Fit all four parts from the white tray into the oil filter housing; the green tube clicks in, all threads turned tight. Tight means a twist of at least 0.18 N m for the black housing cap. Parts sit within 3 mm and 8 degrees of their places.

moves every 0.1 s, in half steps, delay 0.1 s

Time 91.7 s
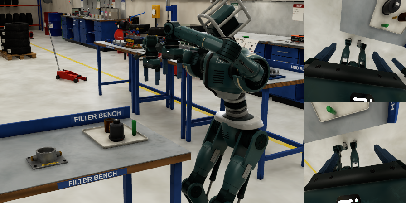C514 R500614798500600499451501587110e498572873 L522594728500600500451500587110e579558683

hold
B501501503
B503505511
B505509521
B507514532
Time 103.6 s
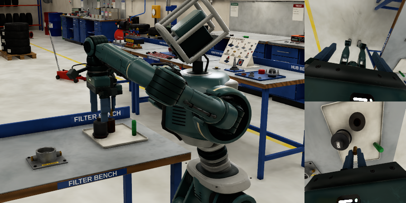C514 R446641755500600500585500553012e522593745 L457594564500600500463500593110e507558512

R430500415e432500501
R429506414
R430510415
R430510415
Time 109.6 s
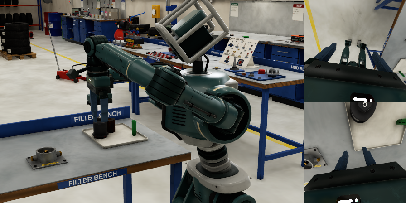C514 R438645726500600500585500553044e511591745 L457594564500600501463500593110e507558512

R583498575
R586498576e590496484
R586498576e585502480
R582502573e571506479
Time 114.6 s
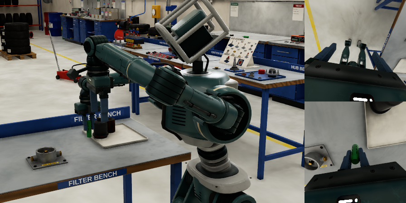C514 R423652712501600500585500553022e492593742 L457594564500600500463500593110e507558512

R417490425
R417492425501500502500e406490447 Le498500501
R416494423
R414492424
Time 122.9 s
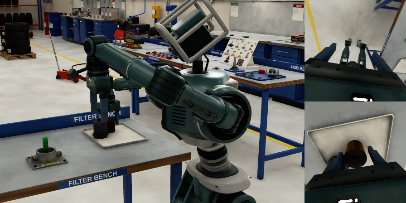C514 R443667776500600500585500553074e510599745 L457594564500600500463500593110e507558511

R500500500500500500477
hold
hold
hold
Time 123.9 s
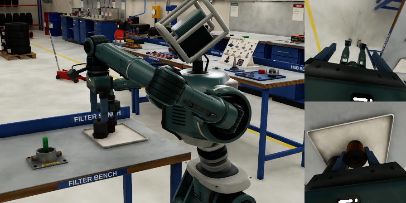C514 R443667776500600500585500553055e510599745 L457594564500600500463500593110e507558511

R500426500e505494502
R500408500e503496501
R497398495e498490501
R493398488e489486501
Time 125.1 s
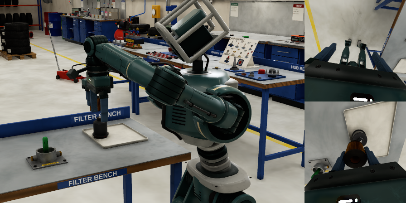C514 R427631749500600500585500553055e500593744 L457594564500600500463500593110e507557511

R443502406
R444502408
R444502408
R444502408
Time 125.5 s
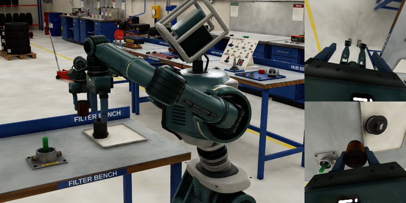C514 R415632729500600500585500553055e488591741 L457594564500600500463500593110e507557511

R445502409
R444502408501500502500
R444502408
R444502408e429492450 Le501500502
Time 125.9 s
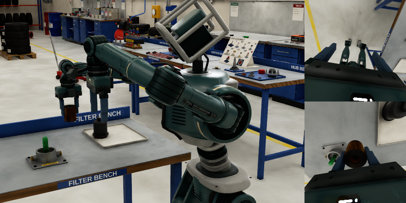C514 R403632710500600500585500553055e473591734 L457594564500600500463500593110e507557511

R444504408
R442504409
R447510413
R452516422
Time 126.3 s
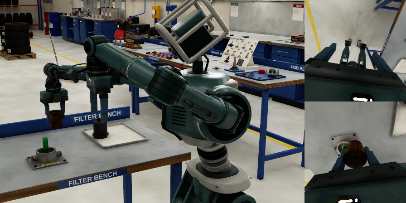C514 R391633690500600500585500553055e458590722 L457594564500600500463500593110e507557512

R466522443
R480524468
R490516487
R498506497
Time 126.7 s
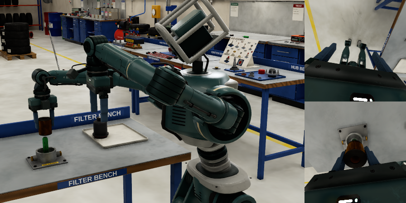C514 R384637677500600500585500553055e450591712 L457594564500600500463500593110e507557512

hold
hold
R500512500
R500526500
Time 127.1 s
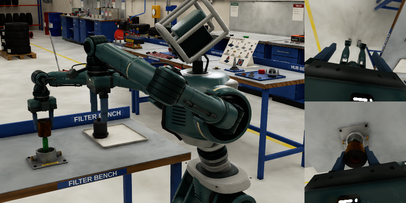C514 R384638677500600500585500553055e450591712 L457594564500600500463500593110e507557512

R501540502
R501546502
R500550500
R500548500
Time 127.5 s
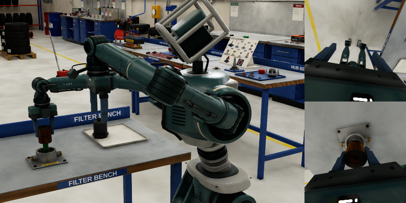C514 R384647677500600500585500553055e450593712 L457594564500600500463500593110e507557512

R500548500
R500546500
R500536500
R500526500
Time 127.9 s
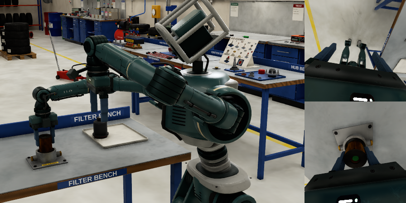C514 R383656677500600500585500553055e450597712 L457594564500600500463500593110e507557512

R500514500
hold
hold
R500500500
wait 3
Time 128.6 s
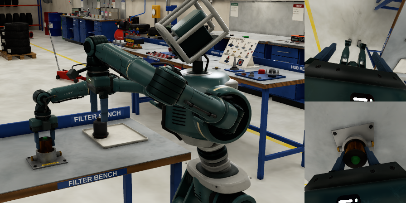C514 R383659677500600500585500553055e450598712 L457594564500600500463500593110e507557512

R500502500500500500510
hold
hold
hold
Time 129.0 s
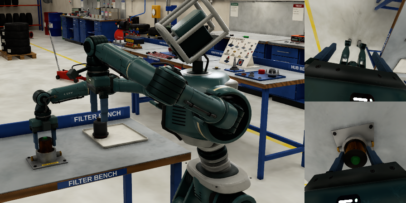C514 R384659677500600500585500553065e450598712 L457594564500600500463500593110e507557512

R500498500
R500482500
R500462500
R500436500
R502414503500500500527
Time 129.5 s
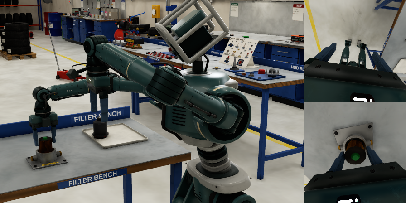C514 R384654677500600500585500553065e450597712 L457594564500600500463500593110e507557512

R516416525
R535432551
R549458576
R555480586
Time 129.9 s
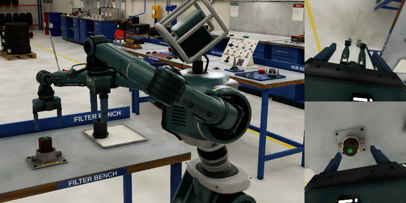C514 R388638684499600500585501553092e454592717 L457594564500600501463500593110e507557512

R559496589
R560506590
R558510591
R557510590
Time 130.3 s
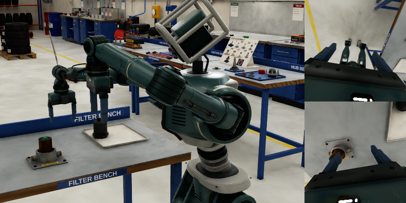C514 R401637703499600500585501553092e468592731 L457594564500600501463500593110e507557512

R558508591
R560508590
R559510589
R557510590499500498500
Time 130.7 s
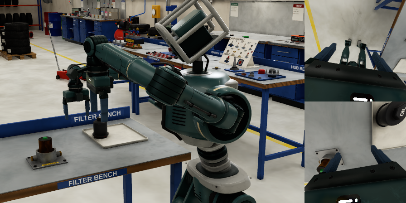C514 R413639723499600500585501553092e484592740 L457594564500600501463500593110e507557512

R560510590e566504520
R560510590e564504517
R555510586e557504512
R552508581e551500508
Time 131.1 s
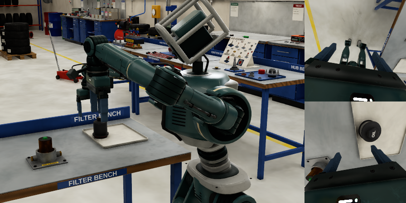C514 R425641742500600500585501553092e499592744 L457593564500600501463500593110e507558512

R543508565e538502506
R531504547
R516502525
hold
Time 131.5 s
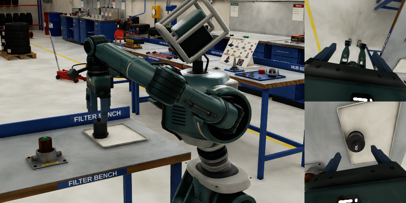C514 R433643754500600500585501553092e507592745 L457594564500600500463500593110e507557512

hold
hold
R500514500500500500496
R500530500
R498550501
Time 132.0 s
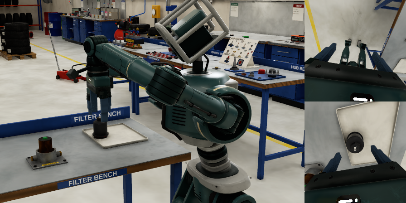C514 R433644755500600500585500553091e508592745 L457594564500600500463500593110e507557512

R498562501
R500566500
R500560500
R500546500
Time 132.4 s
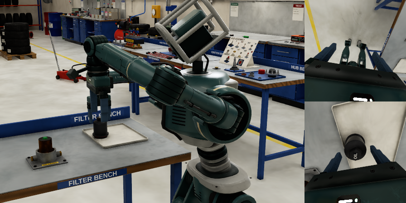C514 R433656755500600500585500553088e507592745 L457594564500600500463500593110e507557512

R500532500e497506502
R500516500e498506501
Re497502502
hold
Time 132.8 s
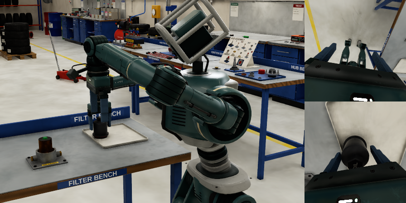C514 R433663755500600500585500553088e506593745 L457594564500600500463500593110e507558512

R500500500500500500460
R500500500500500500460
R500500500500500500460
R500498500500500500460
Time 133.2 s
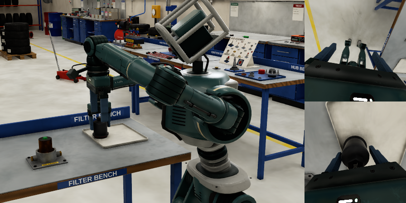C514 R433663755500600500585500553077e506592745 L457594564500600500463500593110e507557512

R500500500500500500460
R500500500502500499490
R500500500502500499490
R500500500500500500490
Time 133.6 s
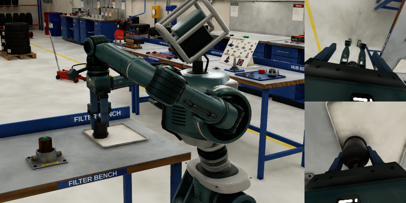C514 R433663755500600500585500553068e506592745 L457594564500600500463500593110e507557512

hold
hold
hold
hold
R494478494
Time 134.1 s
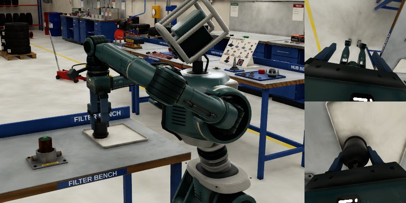C514 R433663755500600500585500553068e506592745 L457594564500600500463500593110e507557512

R489458485500496500500
R475448459500484500500
R459448436500472500500
R448454419500464500500e454504496
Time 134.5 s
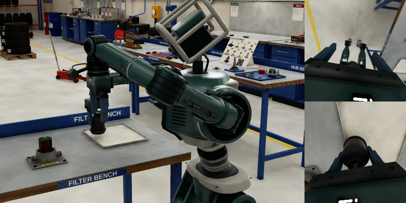C514 R430656751500600500582500557068e505592745 L457594564500600500463500593110e507557512

R443462415499460498500e444506490
R442466413499460498500e437504485
R442470413500462500500
R442470409500462500500
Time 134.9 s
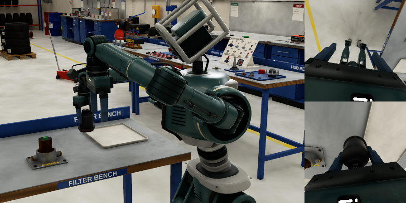C514 R419647733500600500563500577068e494593743 L457594564500600500463500593110e507557512

R443472410500462500500
R443472410498460501500
R442472413498460501500
R444470412500462500500
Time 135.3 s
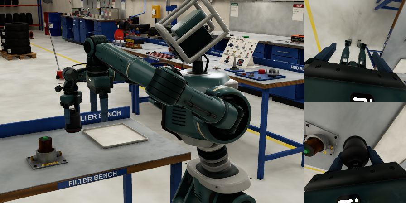C514 R407641714500600500538500592068e479592737 L457594564500600500463500593110e507557512

R443470410500462500500e427488447
R443472410500462500500
R440474410500462500500
R444480412500462500500
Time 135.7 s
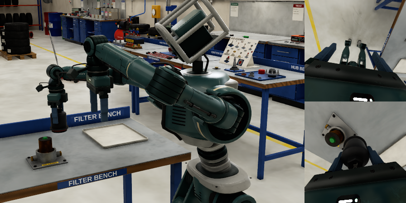C514 R394634693500600500507500600068e463590726 L457594564500600500463500593110e507557512

R448486419498464501500
R462500441499474503500
R475512464501486502500
R489512484500494500500
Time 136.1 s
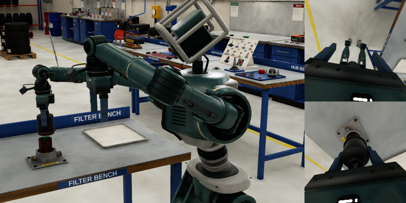C514 R385632679500600500486500599068e451589713 L457594564500600500463500593110e507557512

hold
hold
hold
R501516502
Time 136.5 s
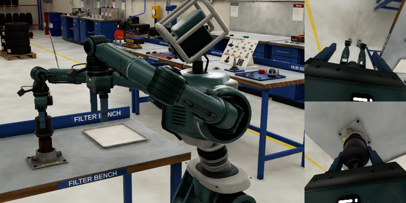C514 R383634676500600500483500599068e449589711 L457594564500600500463500593110e507557512

R501532502
R501548502
R500554500
R500556500
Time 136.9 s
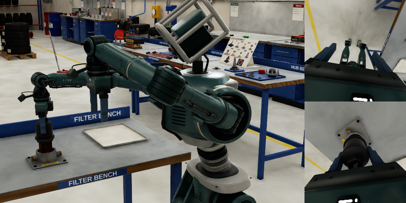C514 R383640677500600500483500599068e450591712 L457594564500600500463500593110e507557512

R500550500
R501538502
R501526502500506500500
R500512500501544502500
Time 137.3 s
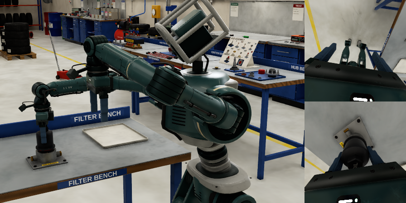C514 R383651677500600500484500599068e450595712 L457594564500600500463500593110e507557512

R498506501501584502500
R498506501501604502500e501498502
R500506500503610501500
R500506500504612503500
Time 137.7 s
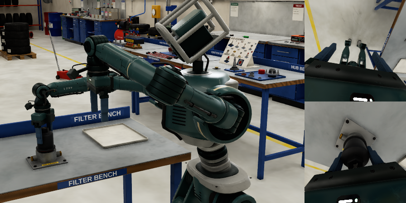C514 R384652677500600499532501595068e450595712 L457594564500600500463500593110e507557512

R500506500504610503500
R500506500503610501500
R500506500503610501500
R500506500503610501500e500496500
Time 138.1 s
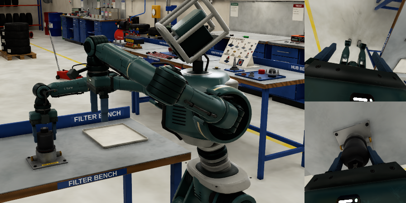C514 R384652677500600499590501543068e450596713 L457594564500600500463500593110e507557512

R500506500503610501500
R500506500503608501500
R500506500503610501500
R499506498503610501500
